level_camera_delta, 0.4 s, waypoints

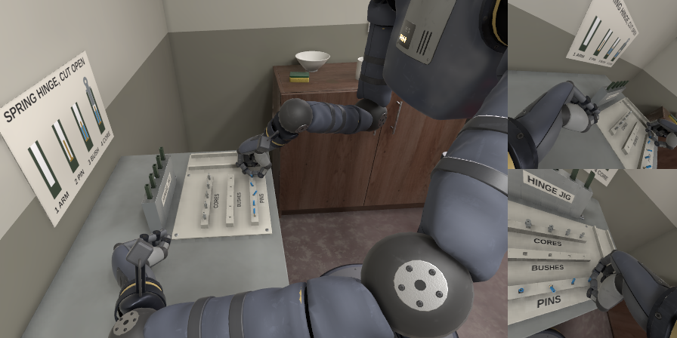R -20 493 657, -2 100 -1, -84 -1 54, 0, tips 16 41 104, 20 50 106, 7 45 63, -10 43 56, -22 42 51. L -183 430 396, 31 34 89, 94 0 -33, 0, tips 14 -39 123, 22 -48 125, 4 -49 125, -12 -51 122, -28 -53 110. Base. Camera 499, -2 58 81, 100 3 0

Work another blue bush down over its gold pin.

R501503500501500498500t503510495i502490494m500500500r500500500l500500500 L499501500500500500500t501497500i500498500m500500499r500500500l500500500 B500500500
